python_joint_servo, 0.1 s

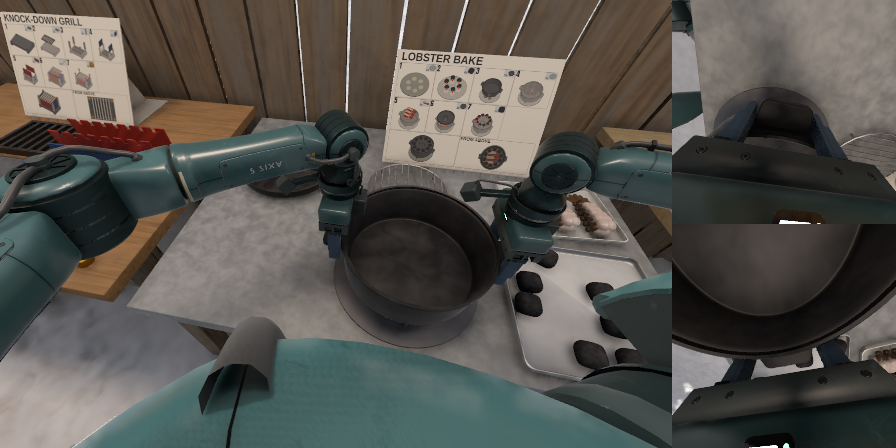R joints 58 89 -71 128 81 -81 -25, 312 -366 104, -1 0 -100, 91 -42 -1, 72. L joints 82 -5 -91 73 -98 88 -36, 432 -108 106, -1 1 -100, 91 -42 -1, 72. Torso joints 321. Base. Camera 107 -21 526, 64 -16 -75, -25 -97 0
right.servo_j([1.011, 1.552, -1.242, 2.238, 1.421, -1.407, -0.439])
right.gripper.move(0.072)
left.servo_j([1.427, -0.089, -1.589, 1.281, -1.704, 1.530, -0.631])
left.gripper.move(0.072)
torso.move(0.321)
base.move(0.000, 0.000, 0.000)

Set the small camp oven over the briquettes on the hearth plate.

right.servo_j([1.007, 1.537, -1.239, 2.230, 1.417, -1.407, -0.426])
right.gripper.move(0.040)
left.servo_j([1.425, -0.096, -1.589, 1.285, -1.709, 1.517, -0.636])
left.gripper.move(0.040)
torso.move(0.322)
